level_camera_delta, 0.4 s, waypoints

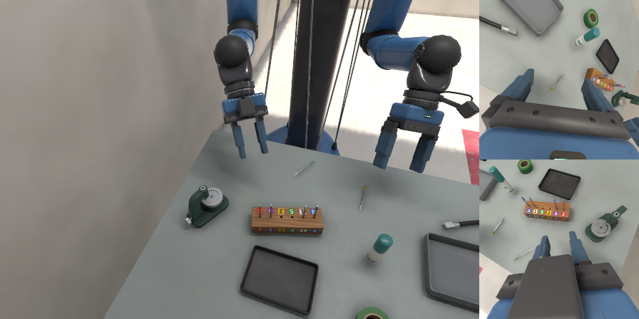R 3 490 437, 18 70 -69, -97 0 -25, 40. L 314 495 387, -23 79 -57, -92 -37 -14, 94. Camera 610, -4 76 64, 100 6 0

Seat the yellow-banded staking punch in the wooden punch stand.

R459500533503504505500 L491503501512463526460
